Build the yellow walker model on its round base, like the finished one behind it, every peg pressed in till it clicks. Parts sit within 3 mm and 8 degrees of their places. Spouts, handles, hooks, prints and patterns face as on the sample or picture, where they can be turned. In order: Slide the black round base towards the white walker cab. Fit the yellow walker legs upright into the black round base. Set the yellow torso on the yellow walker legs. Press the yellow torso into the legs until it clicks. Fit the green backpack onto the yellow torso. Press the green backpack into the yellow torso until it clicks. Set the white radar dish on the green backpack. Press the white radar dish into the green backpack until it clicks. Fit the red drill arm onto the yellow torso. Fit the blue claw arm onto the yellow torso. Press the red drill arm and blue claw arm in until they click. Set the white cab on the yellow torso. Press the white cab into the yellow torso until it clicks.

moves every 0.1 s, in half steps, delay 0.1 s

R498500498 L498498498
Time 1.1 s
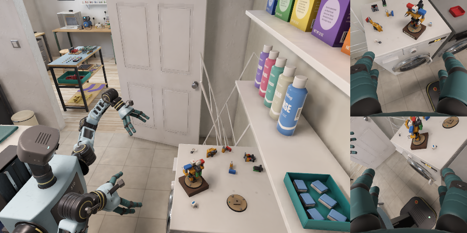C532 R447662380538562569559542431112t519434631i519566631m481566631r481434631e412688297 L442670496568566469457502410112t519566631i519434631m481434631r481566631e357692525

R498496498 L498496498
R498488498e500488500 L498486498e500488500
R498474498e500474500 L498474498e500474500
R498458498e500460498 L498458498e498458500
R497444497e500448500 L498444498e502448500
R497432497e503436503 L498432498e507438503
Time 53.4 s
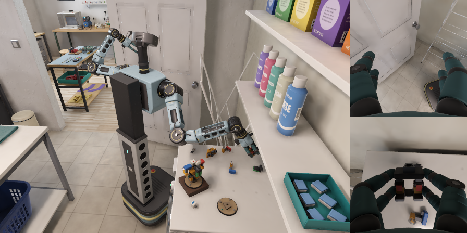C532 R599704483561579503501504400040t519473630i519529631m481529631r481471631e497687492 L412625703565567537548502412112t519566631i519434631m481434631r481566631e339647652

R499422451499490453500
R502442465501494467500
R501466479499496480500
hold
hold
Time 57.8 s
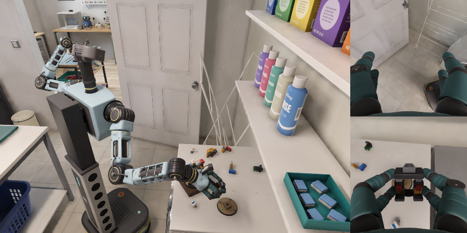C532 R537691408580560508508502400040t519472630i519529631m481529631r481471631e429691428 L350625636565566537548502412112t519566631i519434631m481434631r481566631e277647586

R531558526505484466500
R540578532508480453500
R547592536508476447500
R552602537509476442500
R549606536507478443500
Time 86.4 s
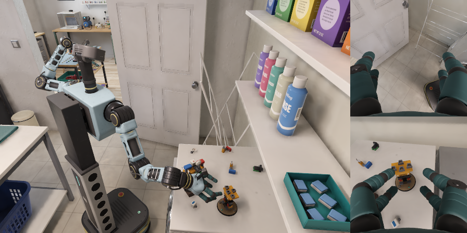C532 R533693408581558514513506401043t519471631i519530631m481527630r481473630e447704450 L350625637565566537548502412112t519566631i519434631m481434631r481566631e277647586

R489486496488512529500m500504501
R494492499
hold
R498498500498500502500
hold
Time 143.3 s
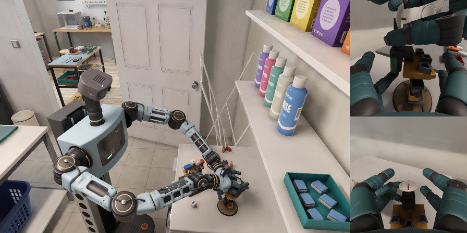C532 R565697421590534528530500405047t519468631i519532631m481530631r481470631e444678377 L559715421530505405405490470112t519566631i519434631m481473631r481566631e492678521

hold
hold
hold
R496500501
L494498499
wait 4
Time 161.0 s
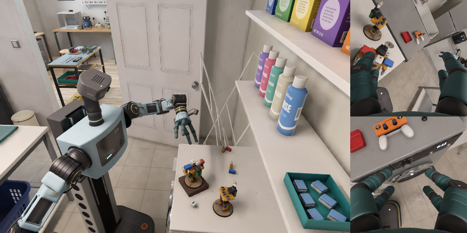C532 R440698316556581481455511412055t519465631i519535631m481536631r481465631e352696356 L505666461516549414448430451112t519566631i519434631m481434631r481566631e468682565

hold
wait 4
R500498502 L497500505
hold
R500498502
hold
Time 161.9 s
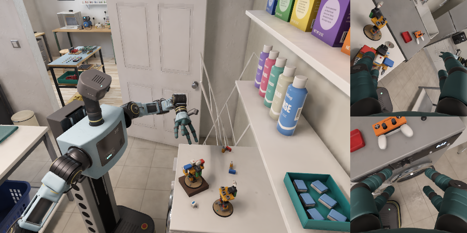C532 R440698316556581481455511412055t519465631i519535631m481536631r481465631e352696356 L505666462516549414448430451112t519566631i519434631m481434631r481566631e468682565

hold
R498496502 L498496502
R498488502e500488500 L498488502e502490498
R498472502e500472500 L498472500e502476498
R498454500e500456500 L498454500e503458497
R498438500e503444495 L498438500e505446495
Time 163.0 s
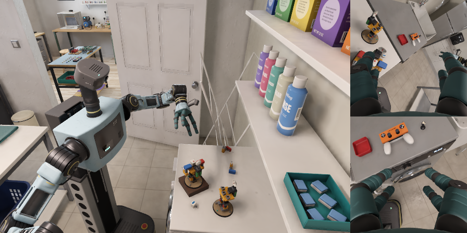C532 R440684316556581481455511412055t519465631i519535631m481536631r481465631e353684355 L505651462516549414448430451112t519566631i519434631m481434631r481566631e469670564

R498444500e500442500 L498444502e500442500
R498442500e500442500 L498444502e500444500
R498442502e500442500 L498442502e500444500
R498446502e498444502 L498448502e498444500
R498458502e497452505 L498460502e495452503
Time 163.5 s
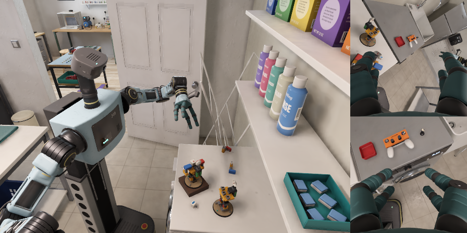C532 R440672316556581481455511412055t519465631i519535631m481536631r481465631e353672355 L505640462516549414448430451112t519566631i519434631m481434631r481566631e469659564

L496476501
hold
hold
hold
L498498502
hold
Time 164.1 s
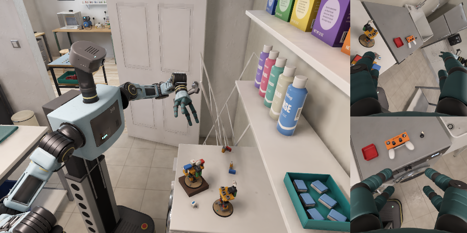C532 R440669316556581481455511412055t519465631i519535631m481536631r481465631e352666356 L505636462516549414448430451112t519566631i519434631m481434631r481566631e468653565

hold
L498498502 B500500501
B499502508
B498505519
B497508532
B497511543
B496514554
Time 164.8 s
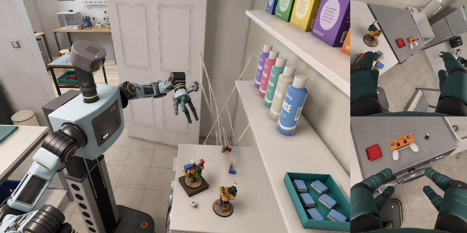C532 R447669320557581484459511409055t519465631i519535631m481536631r481465631e358666356 L505636469520549415450430448112t519566631i519434631m481434631r481566631e463653570

B495517563
B493518570
B493520575
B492520579
B492521582
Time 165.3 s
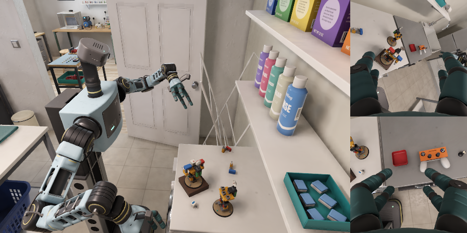C532 R479669347559581497481511402055t519465631i519535631m481536631r481465631e384666361 L502636505539549422464430438112t519566631i519434631m481434631r481566631e437653594

B492521582
B493520579
B493519574
B494518569
B495516561
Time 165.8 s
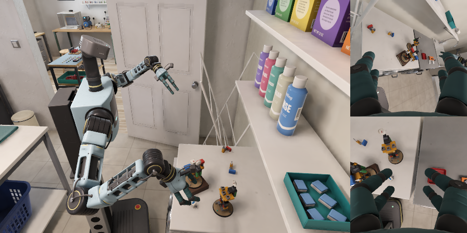C532 R509668389557581514509511401055t519465631i519535631m481536631r481465631e414666375 L485636547559549436483430431112t519566631i519434631m481434631r481566631e398653614

B495513552
B496510541
B497508530
B499505517
B500502508
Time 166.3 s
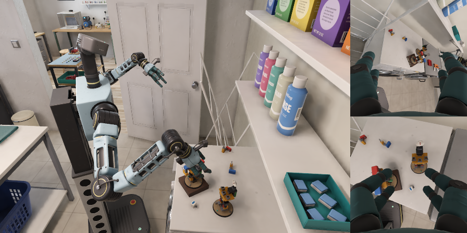C532 R520668419554581524527511404055t519465631i519535631m481536631r481465631e429666388 L469636570570549447495430429112t519566631i519434631m481434631r481566631e372653620

B503501511
B507502525
B512505541
B515507554
B518508564
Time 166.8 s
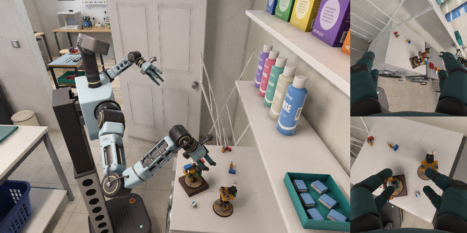C532 R527669430552581528534511407055t519465631i519535631m481536631r481465631e439666394 L465636577574549453501431428112t519566631i519434631m481434631r481566631e365653621

B519509571
B520509575
B520509575
B520509572
B518508565
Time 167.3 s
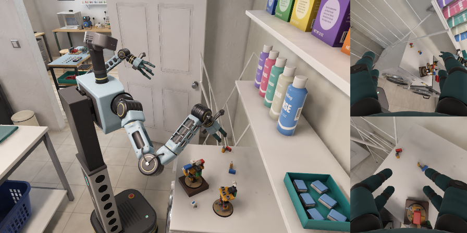C532 R546669479543581540556511418055t519465631i519535631m481536631r481465631e469666420 L449636605583549473519430431112t519566631i519434631m481434631r481566631e340653622

B515507555
B511505543
B508503529
B503501513
hold
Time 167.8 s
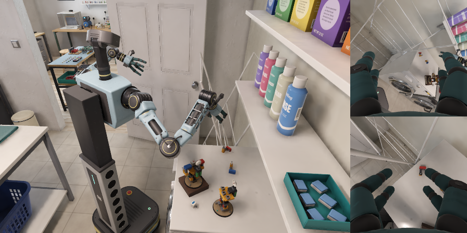C532 R551668516535581547570511430055t519465631i519535631m481536631r481465631e486666444 L432636622587549488531430435112t519566631i519434631m481434631r481566631e323653618

hold
hold
hold
hold
R502508502498500500500
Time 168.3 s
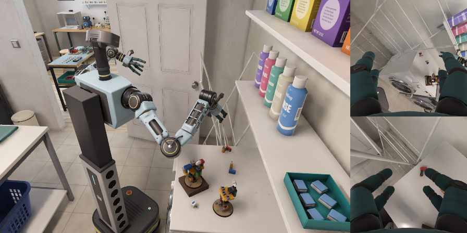C532 R551669515535581548571511430055t519465631i519535631m481536631r481465631e486666444 L432636622587549489531430435112t519566631i519434631m481434631r481566631e322653618

R511522502497500503500
R524548505493500504500
R537574510489500507500
R553598515485500507500
R562616519482500510500
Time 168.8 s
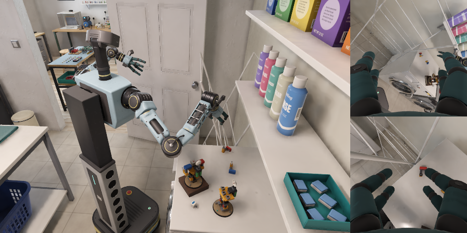C532 R554674517533583545570510430055t519465631i519535631m481536631r481465631e488665445 L432636622587549489531430435112t519566631i519434631m481434631r481566631e322653618

R567628522478502511500
R569632523476504512500e567444534
R570632521473504515500e576444554
R573628514469506517500e573472584
R574618510466508522500
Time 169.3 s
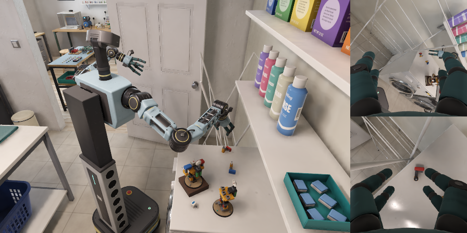C532 R566699522525591533569507428055t519465631i519535631m481536631r481465631e498658450 L432636622587549489531430435112t519566631i519434631m481434631r481566631e322653618

R566606511465508525500
R551582517468504522500
R531554520473502516500
R515528513
R504512507491500504500
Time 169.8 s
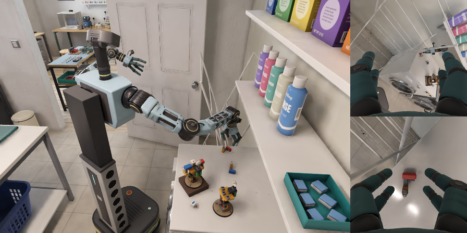C532 R578719523511599512566502425055t519465631i519535631m481536631r481465631e508661474 L432636622586549489531430435112t519566631i519434631m481434631r481566631e322653618

hold
hold
hold
hold
R500506500
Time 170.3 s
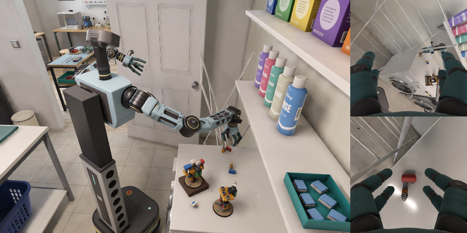C532 R579721524509599508566500425055t519465631i519535631m481536631r481465631e509661479 L432636622587549489531430435112t519566631i519434631m481434631r481566631e322653618

R500518500500502500500
R500532502500504500500
R500544502500506500500
R503548503
R502546502
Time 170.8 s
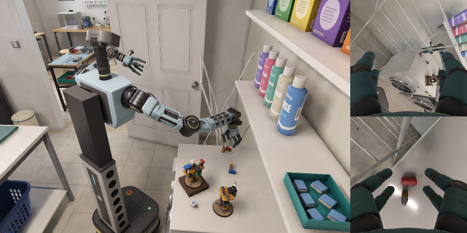C532 R580725524509599508564500423055t519465631i519535631m481536631r481465631e509662481 L432636622587549489531430435112t519566631i519434631m481434631r481566631e322653618

R502536502
R500526500
hold
hold
hold
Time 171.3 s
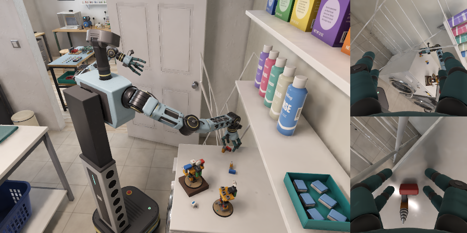C532 R580732525509599508563500423055t519465631i519535631m481536631r481464631e509664485 L432636622587549489531430435112t519566631i519434631m481434631r481566631e322653618

hold
hold
Rm500485500r500516500
Rm500486501r500515500
Rm500486500r500515500
Rm500486499r500515499
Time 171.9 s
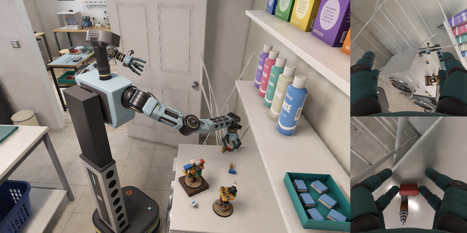C532 R580733525509599508563500423055t519465631i519535631m481526632r481475632e508664485 L432636622587549489531430435112t519566631i519434631m481434631r481566631e322653618

Rm500485498r500515498
Rm500485498r500516497
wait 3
R498494500
R498484498
R495468495502502498500
R491450486505502493500
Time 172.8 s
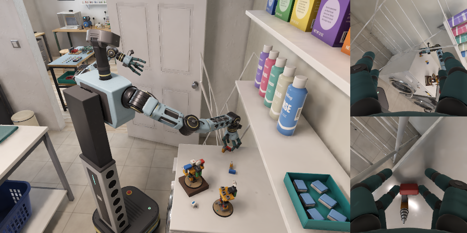C532 R580732525509599507563500423055t519465631i519535631m481525634r481476633e509664485 L432636622587549489531430435112t519566631i519434631m481434631r481566631e322653618

R478434468509502486500
R466426448514502478500
R461430439515504478500e477440347
R459442440516504480500
R461452445517504484500e478406386
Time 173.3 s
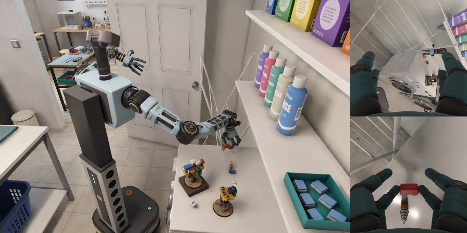C532 R577720517521597514561498421055t519464631i519535631m481525634r481476633e506660465 L432636622587549489531430435112t519566631i519434631m481434631r481566631e322653618

R461460456517502486500e466430405
R460454450521504485500e435494412
R458442425527508482500
R462426390529512475500
R470414359532516468500
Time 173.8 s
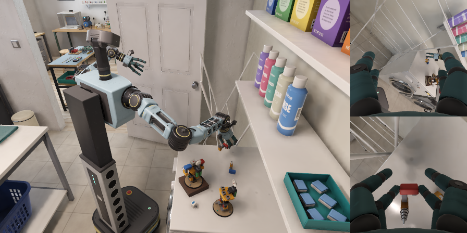C532 R569711508532591527559503419055t519464631i519535631m481525634r481476633e496653445 L432636622587549489531430436112t519566631i519434631m481434631r481566631e322653618

R475410346532514460500
R479414345532512454500e337562459
R481420346531508448500e343554478
R481424346530508442500e356550498
R477428347527508440500
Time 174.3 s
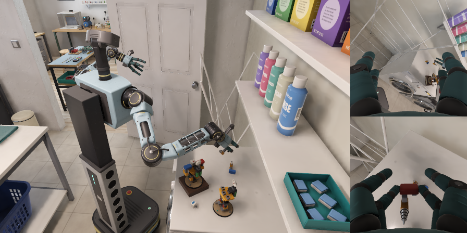C532 R565694480557571542554506416055t519464631i519535631m481525634r481476633e465667433 L432636622587549489531430435112t519566631i519434631m481434631r481566631e322653618

R469430349524510443500
R462436353522512446500
R453446357521516448500
R444464363523520448500
R436486371525524447500
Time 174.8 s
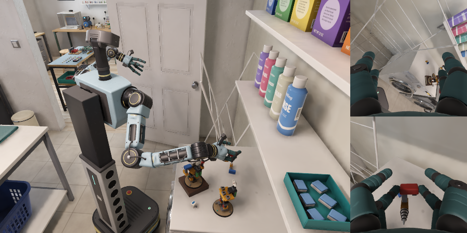C532 R560680452580538546550500413055t519464631i519535631m481525634r481476633e444676438 L432636622587549489531430435112t519566631i519434631m481434631r481566631e322653618

R428520381526528445500
R423560395526530443500
R430590418523530448500
R444608443517526459500
R461602466512520471500
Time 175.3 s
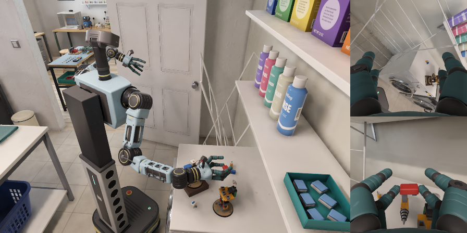C532 R546685430594501533533499406055t519464631i519535631m481525634r481476633e435689457 L432636622587549489531430435112t519566631i519434631m481434631r481566631e322653618

R475586479508514482500
R485560487506508488500
R490536494
R495520497
hold
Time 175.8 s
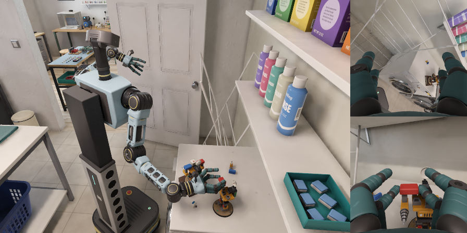C532 R542698426596489526526499403055t519464631i519535631m481525634r481476633e438695467 L432636622587549489531430435112t519566631i519434631m481434631r481566631e322653618

hold
hold
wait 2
R501502496502502500500
R503504495
R503508493502502498500
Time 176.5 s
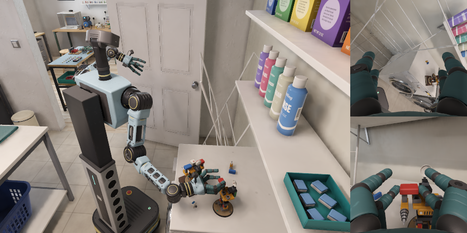C532 R542699426596488525526500403055t519464631i519535631m481525634r481476633e438695468 L432636622587549489531430435112t519566631i519434631m481434631r481566631e322653618

R503512493
R503516493502500498500
R501516496502500500500
R502516498
R500512500
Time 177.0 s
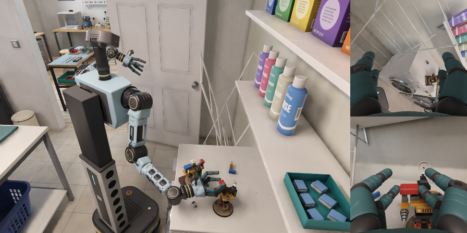C532 R543701425596487525525501403055t519464631i519535631m481525634r481476633e440695468 L432636622587549489531430435112t519566631i519434631m481434631r481566631e322653618

hold
hold
hold
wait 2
Rm500506500r500493500
Rm500510500r500488500
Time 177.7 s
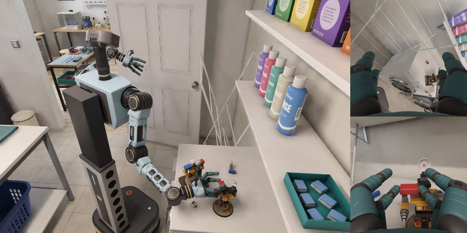C532 R543703425596487525525501403055t519464631i519535631m481525634r481476633e440695468 L432636622587549489531430435112t519566631i519434631m481434631r481566631e322653618

Rm500513499r500484499
Rm500508499r500491499
Rm500500498r500500498
Rm500496498r500505498
Rm500495499
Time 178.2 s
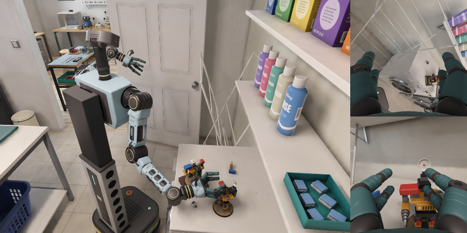C532 R543703425596487525525501403055t519464631i519535631m481535633r481465632e440695468 L432636622587549489531430435112t519566631i519434631m481434631r481566631e322653618

Rm500497499
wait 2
R493498497m500504500r500496500
R487494495
R480478492499502504500
R480460492498504509500
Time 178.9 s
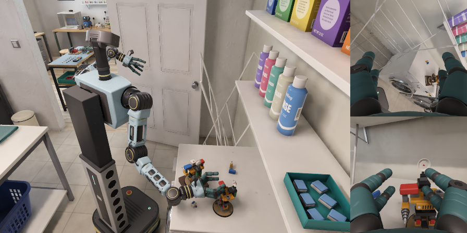C532 R542702425596487525525501403055t519464631i519535631m481534631r481465631e440695468 L432636622587549489531430435112t519566631i519434631m481434631r481566631e322653618

R495434495500510518500
R516414498504518526500
R545400508510530535500
R566394518515538538500
R574402536520544532500e477462437
